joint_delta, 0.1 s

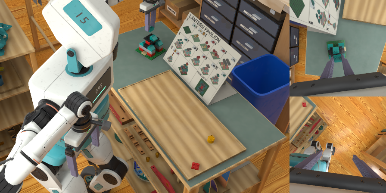R joints 133 68 -85 132 -45 110 -107, 240 -259 1063, 0 0 -100, 0 -100 0, 128. L joints 82 129 -81 75 95 -95 -71, 33 745 903, 0 -1 -100, -30 -95 1, 30. Torso joints 286. Base. Camera 727 -908 2146, -28 65 -70, 91 42 3

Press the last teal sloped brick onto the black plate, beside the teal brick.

L509495477489493520473470 B500500500
